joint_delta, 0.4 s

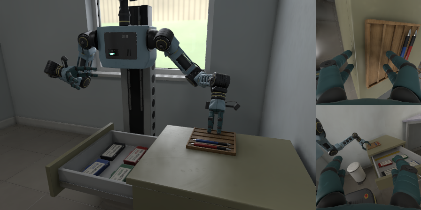R joints -14 23 5 132 100 -79 48, 334 -76 199, 8 98 -16, 94 -12 -32, 112, tips 19 -66 131, 19 66 131, -19 66 131, -19 -66 131. L joints -31 31 45 107 -124 75 -26, 342 545 8, 47 0 -88, 88 0 47, 75, tips 19 46 132, 19 -44 132, -19 -44 132, -19 44 132. Torso joints 510. Camera 1200 589 377, -90 -31 -29, -32 95 0

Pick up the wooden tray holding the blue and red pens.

L487483497493498477481512t500504499i500493498m500493498r500509499
